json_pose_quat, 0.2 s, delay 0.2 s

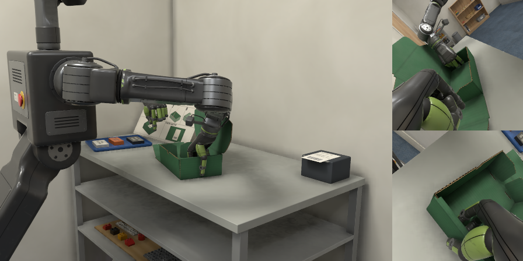R 469 -97 20, -2 -27 -96, -11 96 -27, 3, tips 19 36 124, 24 58 125, 2 51 121, -10 43 56, -22 42 51. L 474 229 118, -1 -27 -96, 4 96 -27, 0, tips 21 -44 80, 18 -48 125, 6 -43 74, -10 -40 66, -22 -39 60. Base. Camera -295 -1203 442, 55 81 -20, 83 -56 0
{"right": {"position": [0.469, -0.097, 0.020], "rotation": [0.017, 0.054, -0.989, 0.136], "gripper": 0.003, "thumb": [0.019, 0.036, 0.124], "index": [0.024, 0.058, 0.125], "middle": [0.002, 0.051, 0.121], "ring": [-0.010, 0.043, 0.056], "little": [-0.022, 0.042, 0.051]}, "left": {"position": [0.474, 0.229, 0.118], "rotation": [0.000, 0.020, 0.990, -0.137], "gripper": 0.000, "thumb": [0.021, -0.044, 0.080], "index": [0.018, -0.048, 0.125], "middle": [0.006, -0.043, 0.074], "ring": [-0.010, -0.040, 0.066], "little": [-0.022, -0.039, 0.060]}, "base": [0.000, 0.000, 0.000]}

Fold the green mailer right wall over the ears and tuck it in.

{"right": {"position": [0.469, -0.098, 0.020], "rotation": [0.019, 0.054, -0.989, 0.140], "gripper": 0.000, "thumb": [0.016, 0.068, 0.108], "index": [0.022, 0.045, 0.120], "middle": [0.005, 0.044, 0.118], "ring": [-0.011, 0.043, 0.056]}, "left": {"position": [0.471, 0.157, 0.114], "rotation": [0.004, -0.059, 0.995, -0.075], "thumb": [0.022, -0.044, 0.081], "middle": [0.007, -0.043, 0.075], "ring": [-0.010, -0.040, 0.067]}}
